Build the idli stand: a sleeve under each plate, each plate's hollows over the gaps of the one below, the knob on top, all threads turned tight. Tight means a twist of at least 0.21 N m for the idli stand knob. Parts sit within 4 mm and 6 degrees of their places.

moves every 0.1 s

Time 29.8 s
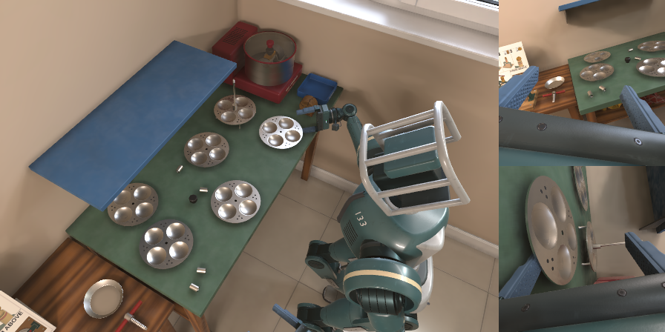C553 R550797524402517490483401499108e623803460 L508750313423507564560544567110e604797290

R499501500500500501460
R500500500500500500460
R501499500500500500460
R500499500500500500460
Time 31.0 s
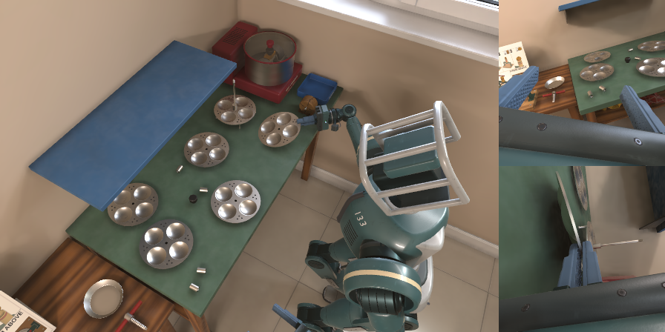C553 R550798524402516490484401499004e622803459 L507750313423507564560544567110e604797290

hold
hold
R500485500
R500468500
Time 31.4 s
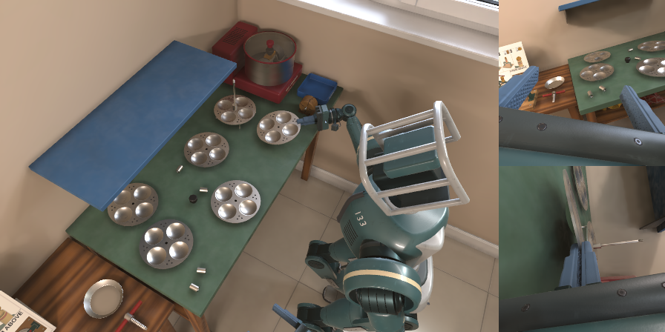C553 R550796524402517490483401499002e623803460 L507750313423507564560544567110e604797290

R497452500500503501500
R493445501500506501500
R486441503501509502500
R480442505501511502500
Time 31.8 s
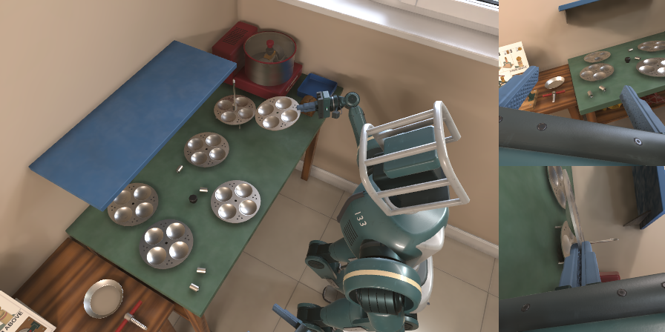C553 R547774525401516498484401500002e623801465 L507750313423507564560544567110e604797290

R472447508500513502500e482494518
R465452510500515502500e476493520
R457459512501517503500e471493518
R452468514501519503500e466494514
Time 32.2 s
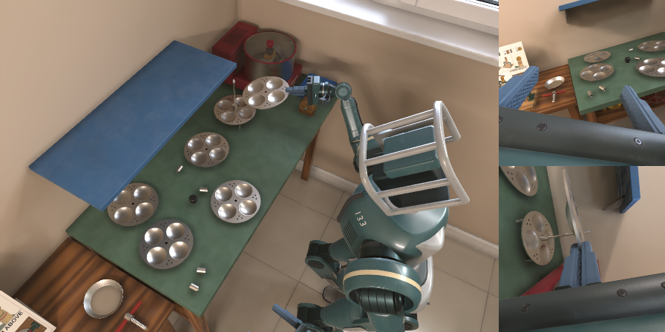C553 R533754529403514519486401502002e614798473 L507750313423507564560544567110e604797290

R450479516501521503500e459496505
R449490517500522503500e452499495
R451502516500521504500e448503483
R453511515501521503500
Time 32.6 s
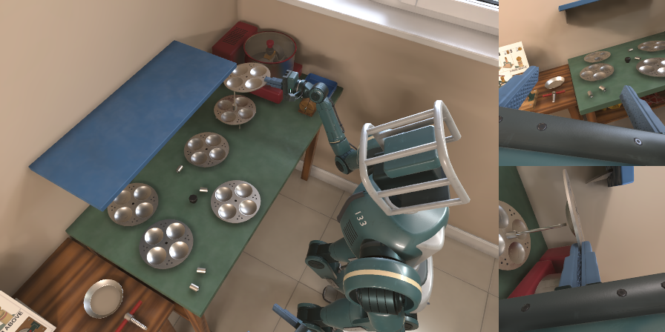C553 R512748536413510548491400505002e595797473 L507750313423507564560544567110e604797290

R459516511501518502500
R465516507501514502500
R479511503500508501500
hold
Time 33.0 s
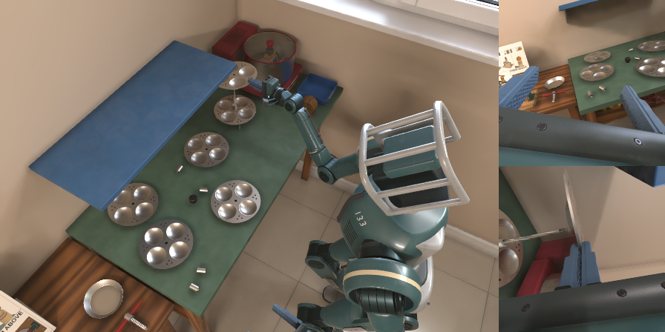C553 R499752539423507564495400504002e579797462 L507750313423507564560544567110e604797290

R499502500
hold
R499502500501500501500
R499506499502501501500
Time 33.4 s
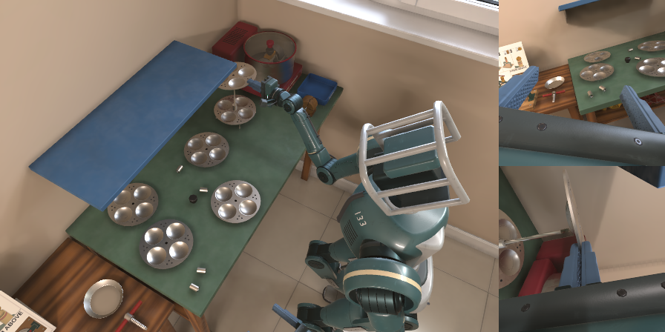C553 R498753539424507565495400505002e578797462 L507750313423507564560544567110e604797290

R499511498
R499512498501501501500
R500510499
R500509500
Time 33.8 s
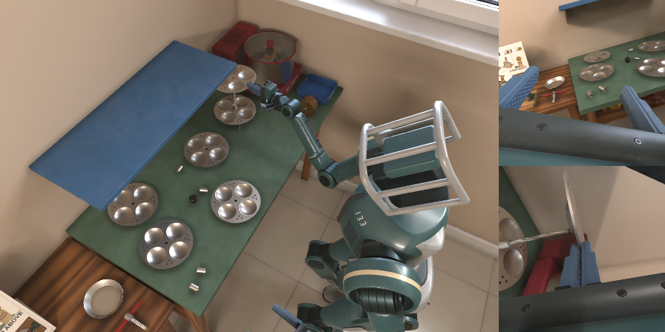C553 R497757538425505566496400503002e580799458 L507750313423507564560544567110e604797290

R500507500
R500506500
R500505500
R500503500
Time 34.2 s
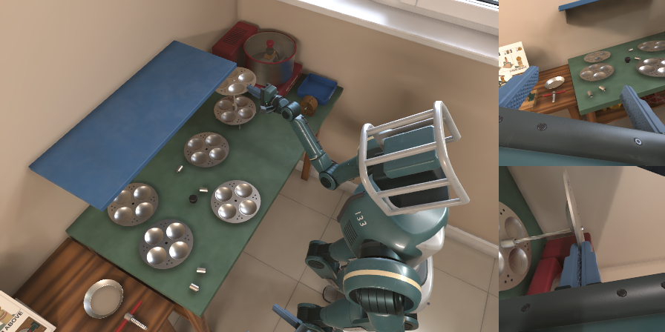C553 R497761538425505566496400503002e581800457 L507750313423507564560544567110e604797290

R500501500
hold
hold
R500513500
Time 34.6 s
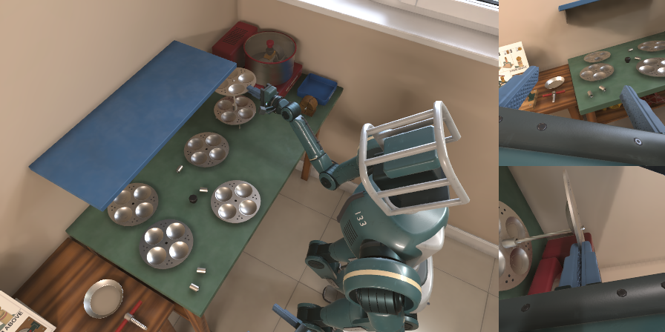C553 R497761539425505566496400503002e581800457 L507750313423507564560544567110e604797290

R500526500501500500500
R500536500
R500537501
R500539501
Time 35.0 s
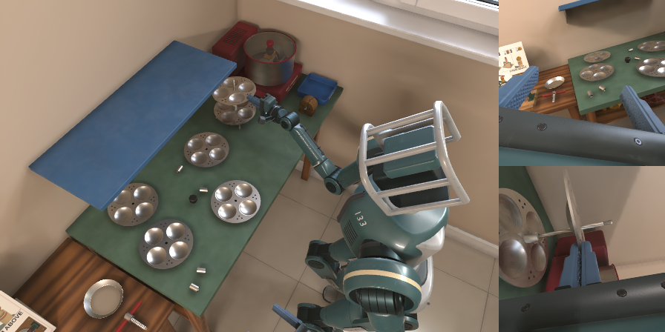C553 R497776539425505566496400502002e586802454 L507750313423507564560544567110e604797290

R501538501
R501537500500499500500
R500534500
R500526501
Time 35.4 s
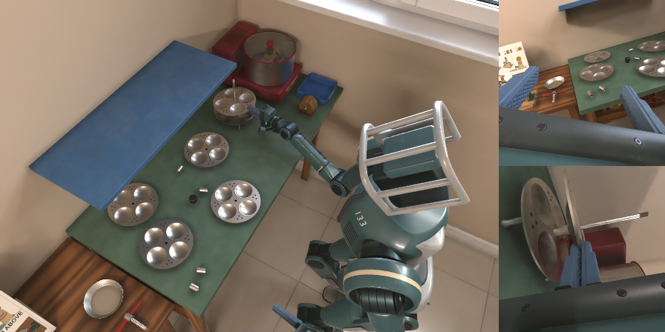C553 R498790539424505565495400502002e591804452 L507750313423507564560544567110e604797290

R500517500500500500527
R500508500
hold
hold
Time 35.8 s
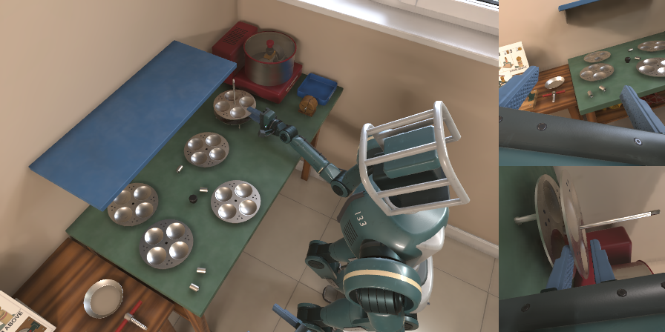C553 R498794539424505565495400502028e592805452 L507750313423507564560544567110e604797290

hold
hold
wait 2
R512499489
R521498477500499498500e524508484
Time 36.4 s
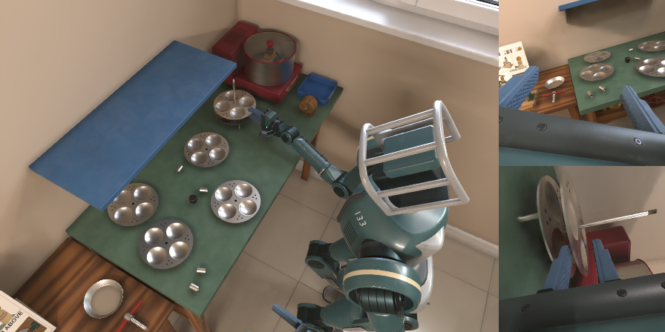C553 R501794536424505565495400503029e594805451 L507750313423507564560544567110e604797290

R514497463502492486500e533505497
R497496454505484475504e529499517
R484494444507478470500e517494527
R476494436507477471507e502492529
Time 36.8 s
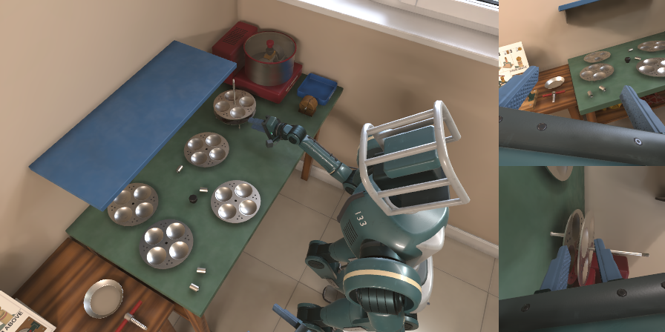C553 R499792516417528548464407491037e604806454 L507750313423507564560544567110e604797290

R471494432507476473500
R470497431508475474500
R469499433509472475500
R469501434510471475505
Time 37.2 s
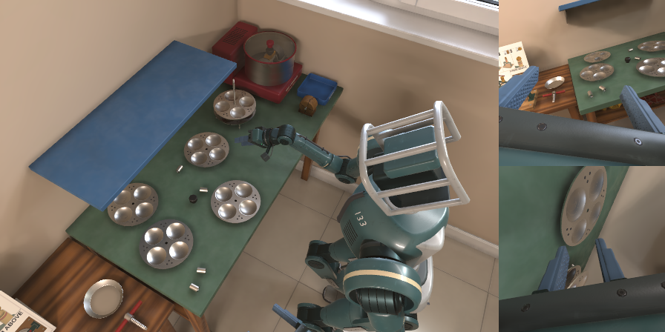C553 R486790488419553523442427463041e597801465 L507750313423507564560544567110e604797290

R468504436512468475500
R468507440513467476500
R469510447515466477500
R470511452517466478500
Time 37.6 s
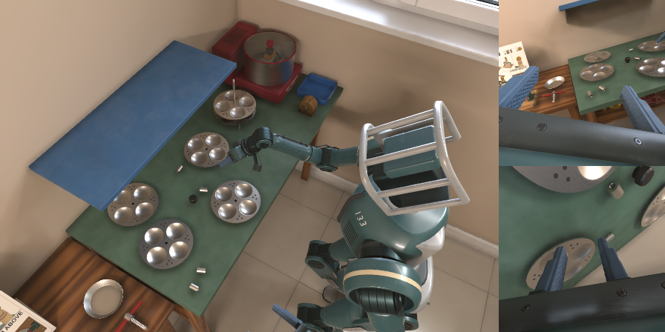C553 R473793464435576502450459424042e576791471 L507750313423507564560544567110e604797290

R470512458519466480500
R470512463520468481503
R471511469519472484500
R475507476515478488500
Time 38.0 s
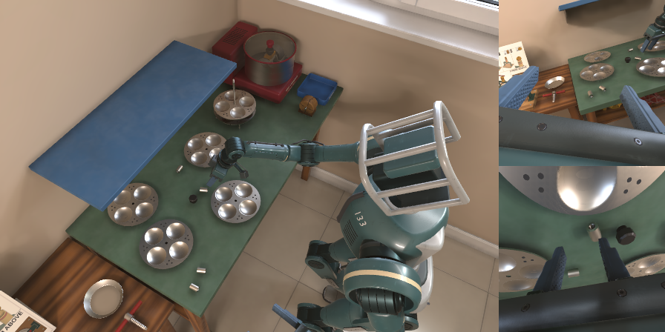C553 R461798449456590502482494402045e555777467 L507750313423507564560544567110e604797290

R485504487509487493500
hold
hold
hold
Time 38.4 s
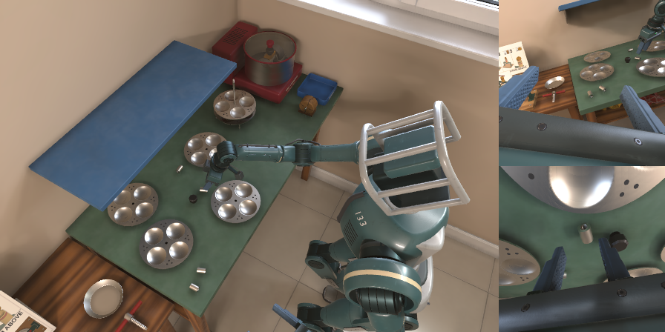C553 R458799447460591504489500401045e550772464 L507750313423507564560544567110e604797290

hold
hold
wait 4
R494513498500499500493
R488525496500497500500
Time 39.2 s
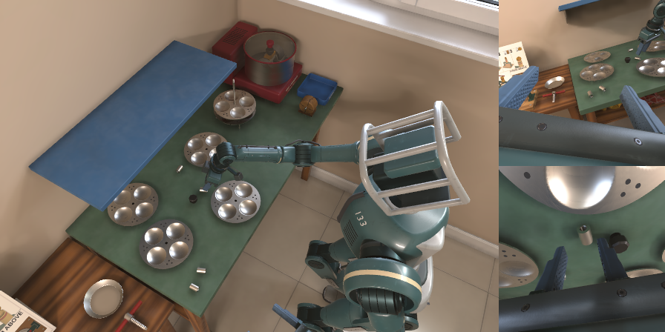C553 R458800447459591504490500401041e550773463 L507750313423507564560544567110e604797290

R489528496
R492521499
R497513500
hold
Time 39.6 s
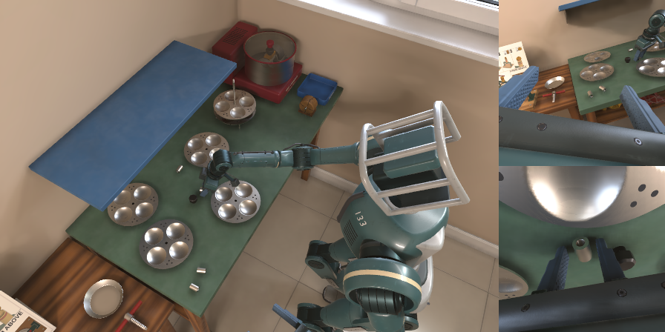C553 R454810446460591503492500400038e549774460 L507750313423507564560544567110e604797290

R500501499
hold
R500500500500500500477
hold
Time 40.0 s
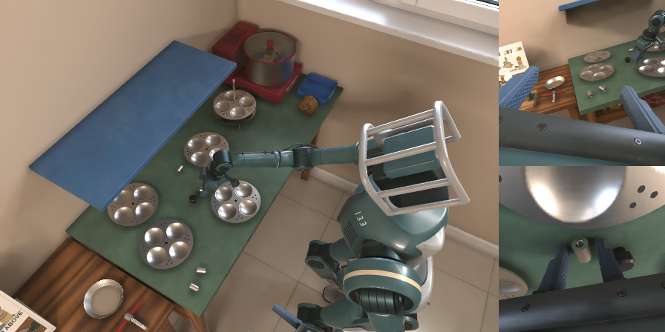C553 R454810445459591503492500400032e549774460 L507750313423507564560544567110e604797290

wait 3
R500500500500500500492
hold
hold
R500485500500500500504
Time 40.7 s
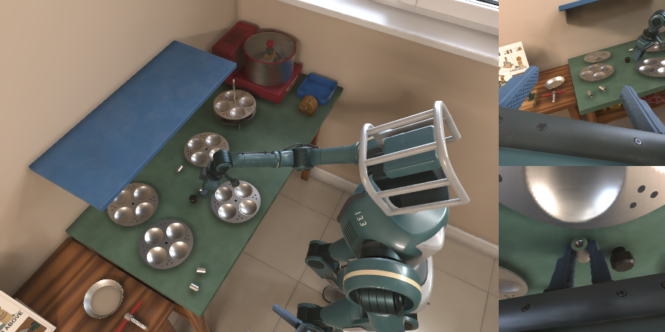C553 R454810445459591503492500400019e549774460 L507750313423507564560544567110e604797290

R501471503502498499500
R508466516509488497500
R518472531517477494500
R525474545522472492500
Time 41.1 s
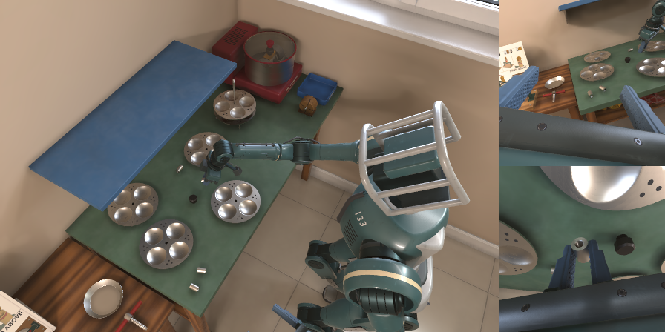C553 R458798452462592508508512401019e549769466 L507750313423507564560544567110e604797290

R527475551524471492500
R528475555525471491500
R528475556526472491500
R527473556527473491500
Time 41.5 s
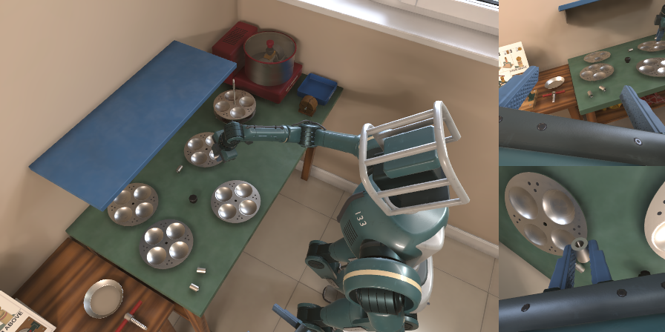C553 R467789471466591525544539419019e556763482 L507750313423507564560544567110e604797290

R526473556528474491500e526478537
R524471556529475490500
R523471556528475489500
R521470555528476489500
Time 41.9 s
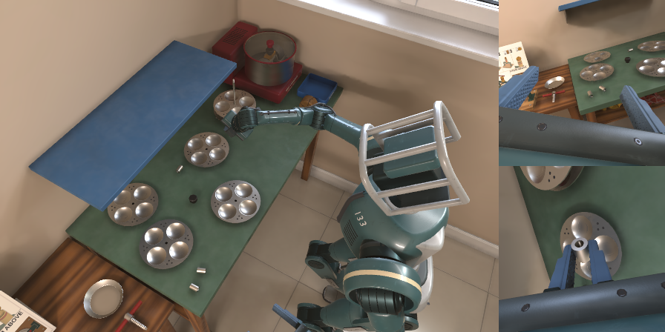C553 R479776498463579549577556468019e568754496 L507750313423507564560544567110e604797290

R519470555529476488500
R516470554530477487500
R513469554529478487500
R510470553528478486500
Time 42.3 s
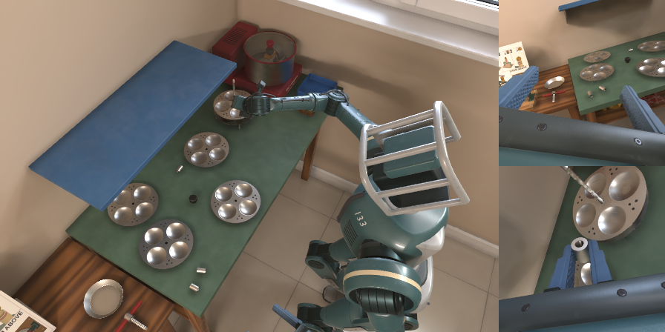C553 R486764521456561566588544518019e582746505 L507750313423507564560544567110e604797290

R505471554528478485500
R498475557527479485500
R492481558524482486500
R489491551518487489500
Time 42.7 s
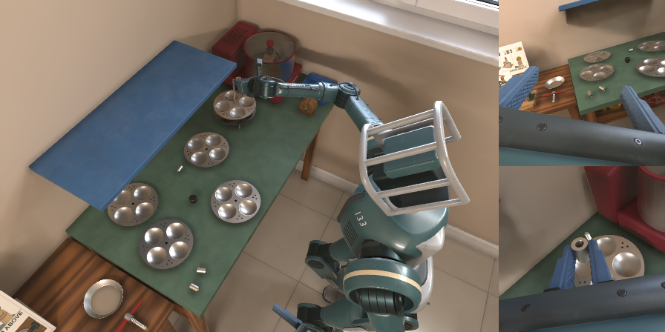C553 R486754541448546572584515551019e590741508 L507750313423507564560544567110e604797290

R489499539511492493500
R492502521
hold
R499500500
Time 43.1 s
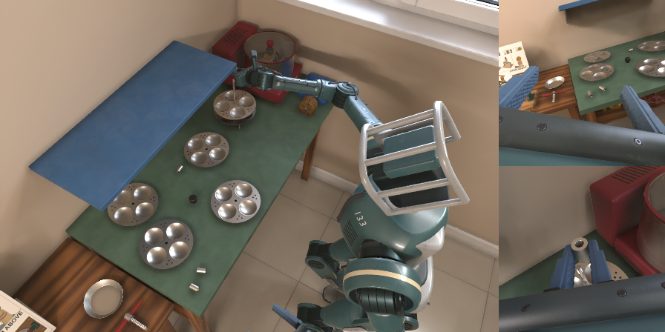C553 R482753555445541573580500561019e588741508 L507750313423507564560544567110e604797290

R500501499500500500500
R499501499
R495503495
R492505491501500501500
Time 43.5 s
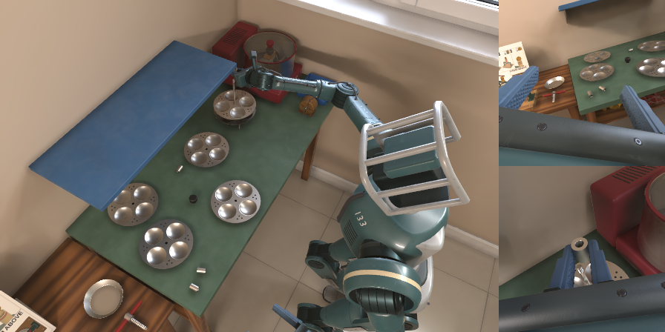C553 R482754554445541573579500561019e588741508 L507750313423507564560544567110e604797290

R494508492
R498509497
R500509500
R500508500
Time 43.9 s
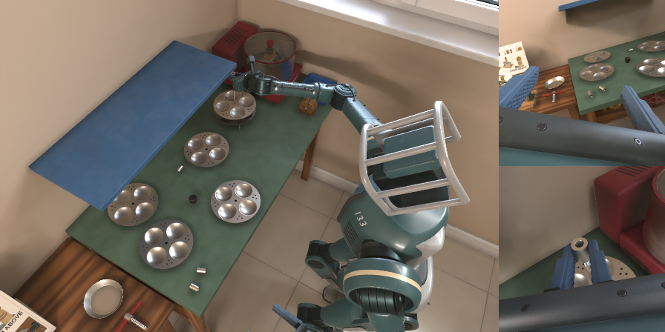C553 R480757552444539573579500561019e587742507 L507750313423507564560544567110e604797290

R500507500
R500506500
R500505500
R500502500
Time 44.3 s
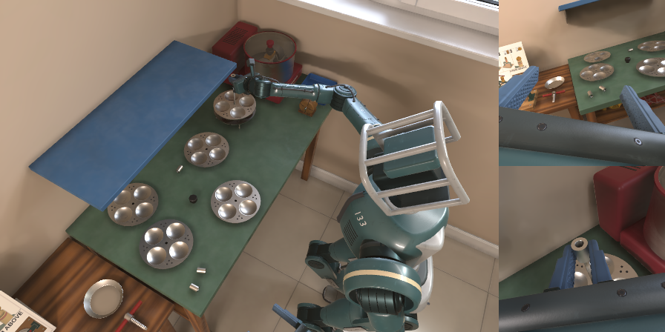C553 R480760552444540573579500561019e587743507 L507750313423507564560544567110e604797290

hold
hold
R500513500
R500526500e500506499
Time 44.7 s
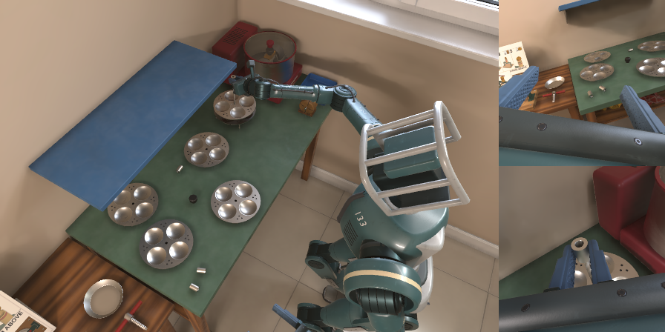C553 R480762552444540573579500561019e587744507 L507750313423507564560544567110e604797290

R499536501e500509498
R500538501e498509498
R500541501
R500540501501500500500
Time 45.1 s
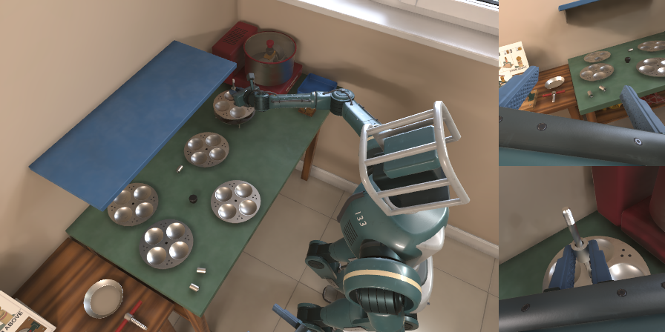C553 R480777552444540573579500561019e586748506 L507750313423507564560544567110e604797290

R500539500
R500535500
R500525500
R500515500
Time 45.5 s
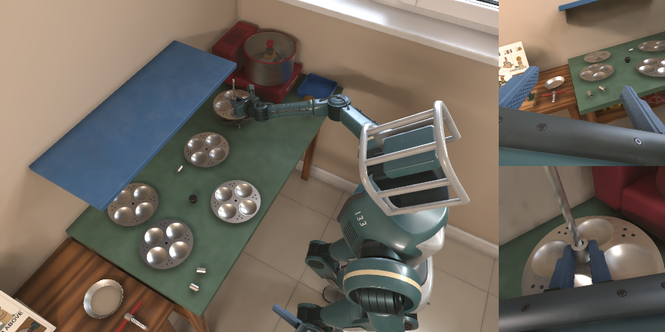C553 R480793552444539573579500561019e585753504 L507750313423507564560544567110e604797290

R500507500
hold
hold
R503500499
R506500497
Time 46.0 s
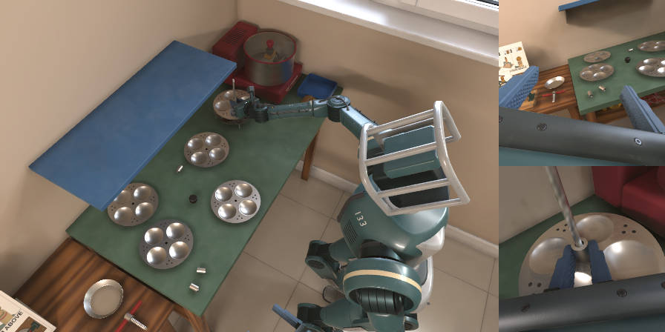C553 R480794552444539573579500561019e585754504 L507750313423507564560544567110e604797290

R509500496
R511500495
R512499494
R513499494
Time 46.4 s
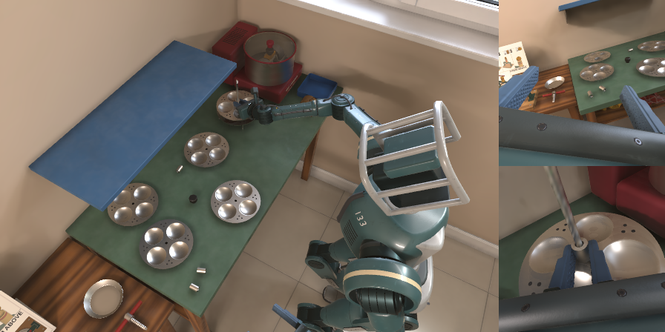C553 R485794550444539573579500561019e589753506 L507750313423507564560544567110e604797290

R514499493
R515500493
R515500493
R515500493
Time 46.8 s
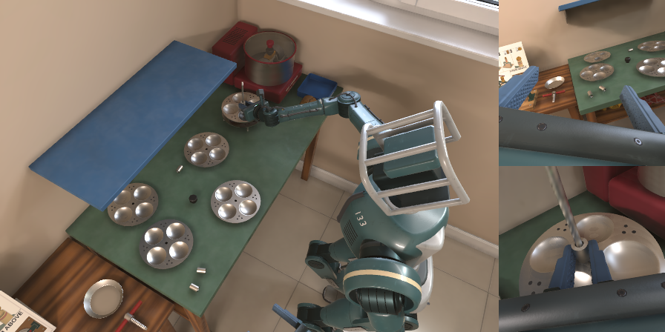C553 R491794547444539573579500561019e595751507 L507750313423507564560544567110e604797290

R516500492
R516499492
R516499492
R516500492
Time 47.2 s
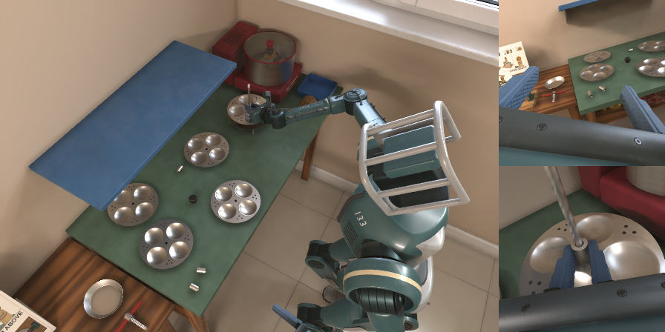C553 R497794544444540573579500561019e601749509 L507750313423507564560544567110e604797290

R516500492
R515500493
R515500493
R514500493
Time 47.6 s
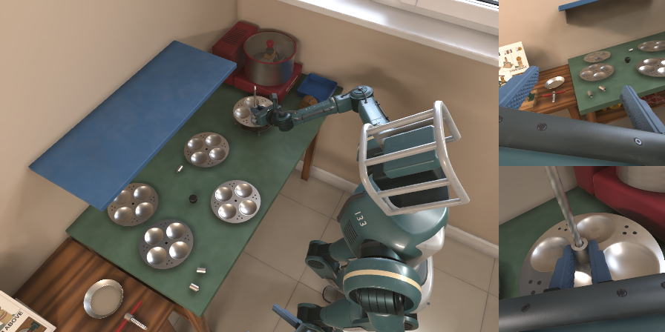C553 R503794541444540573579500561019e607747510 L507750313423507564560544567110e604797290

R513500493
R513500494
R512500495501500500500
R511500495
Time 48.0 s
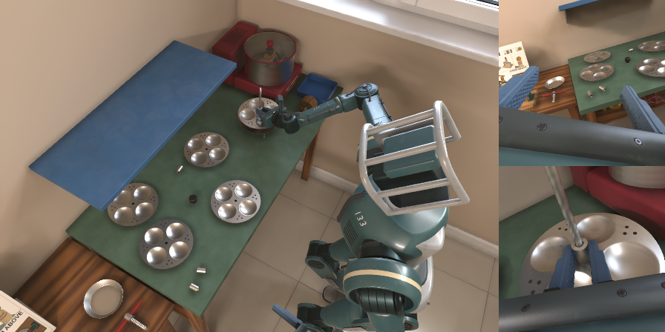C553 R509794538444540573579500561019e611744510 L507750313423507564560544567110e604797290

R509500495
R508500496500500500515
R506500497
hold
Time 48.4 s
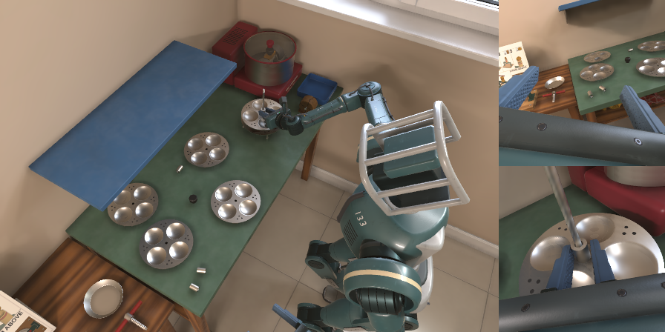C553 R513794537444539573579500561028e613743510 L507750313423507564560544567110e604797290

hold
hold
hold
R508494489
R516488476499499501506
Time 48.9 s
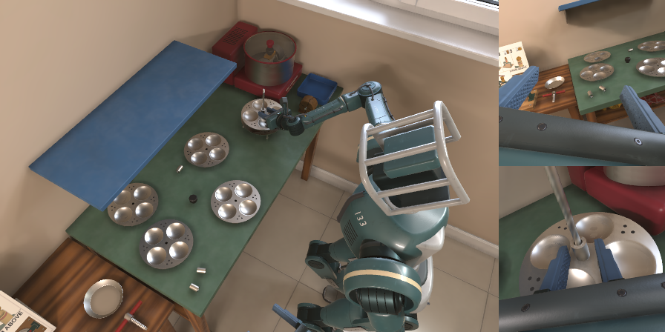C553 R513794536444539573579500561034e614742510 L507750313423507564560544567110e604797290

R519482462493495508500
R514479453485489517524
R505479446478484522500
R495482440474480523527
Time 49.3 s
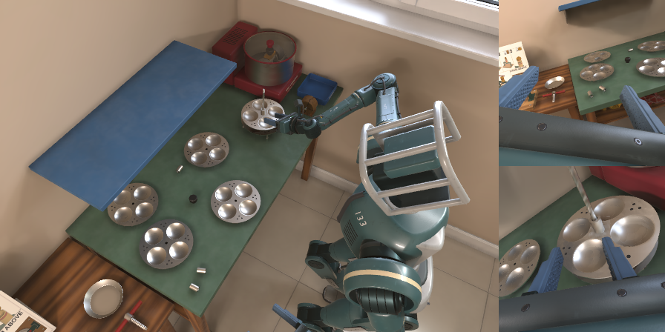C553 R520785517427539557568527568057e625731509 L507750313423507564560544567110e604797290

R488488437471478521500
R486493435470477518526
R486498433469477514500
R487502433469478511524
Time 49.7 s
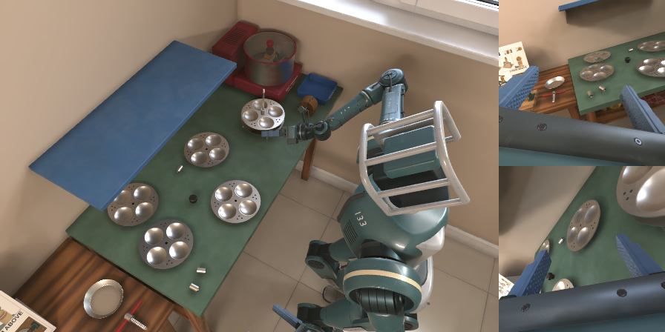C553 R516781493408533520538565565089e629727508 L507750313423507564560544567110e604797290

R490507435470480507500
R492510436470482505509
R493514436470485503500
R494516437470487501500
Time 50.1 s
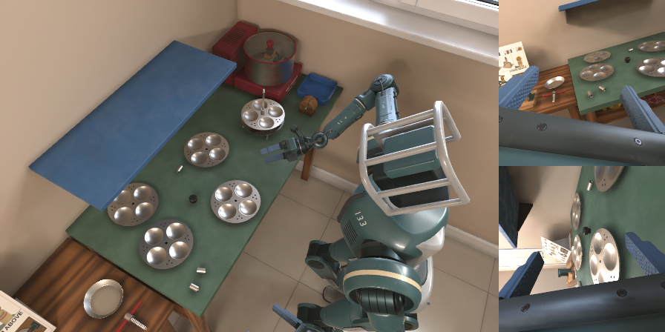C553 R512785463405523478515593534110e622736510 L507750313423507564560544567110e604797290

R494516445474489499500
R494513458480492499500
R496508477488496499500
R499503491
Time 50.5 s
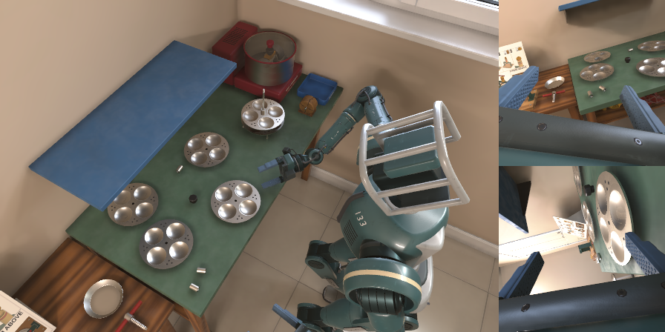C553 R510790445409516462514599508110e613748509 L507750313423507564560544567110e604797290

hold
R500500500
R500501500
R500508497500499500500e495502500
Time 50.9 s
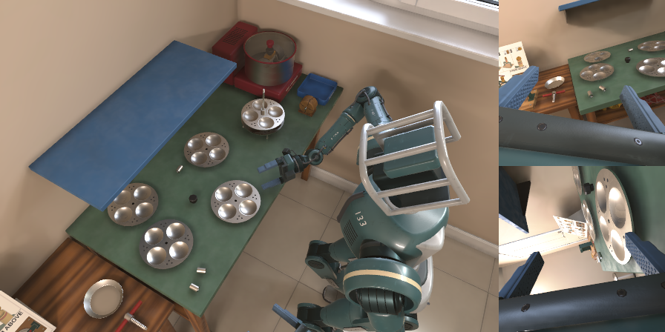C553 R510790444409516461515599506110e613748509 L507750313423507564560544567110e604797290

R500514494500498500500
R499515495500498500500
R498513496
R497508497500499500500
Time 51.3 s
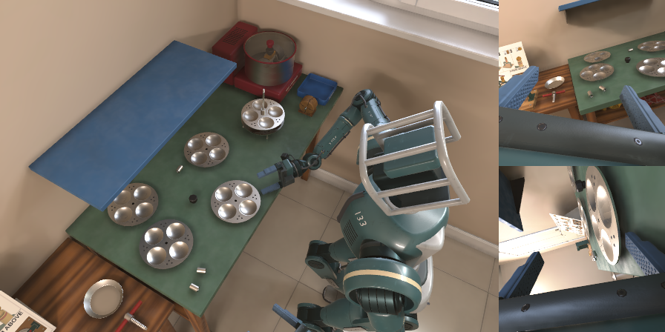C553 R510796442410516459515599506110e611751509 L507750313423507564560544567110e604797290

R494503497
R482502492
R470502487
R473502489
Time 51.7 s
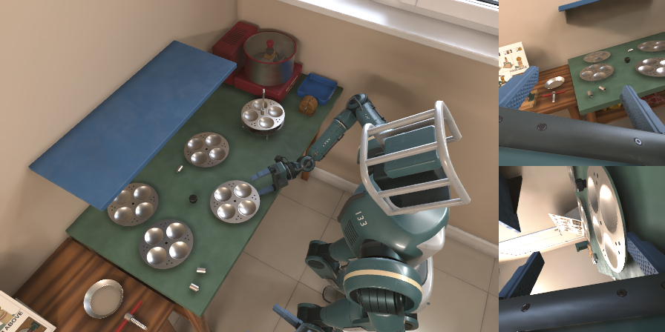C553 R502796439410516459515599507109e605755507 L508750313423507564560544567110e604797290

R485502494
R494502498500501500460
R498502499500500500460
R499500499500500501460
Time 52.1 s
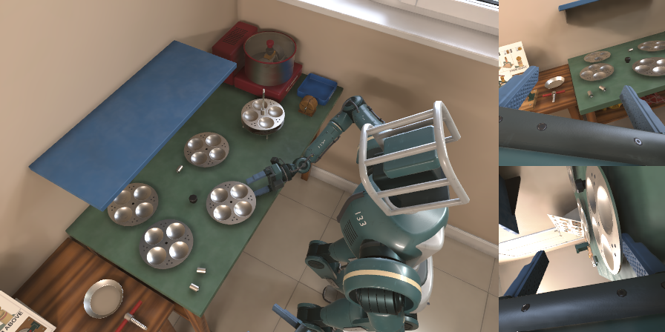C553 R500797438410516459515599507091e602757506 L507750313423507564560544567110e604797290

R500499500500500500460
R500499500500500500460
R500499500500500500460
R500500500500500500460
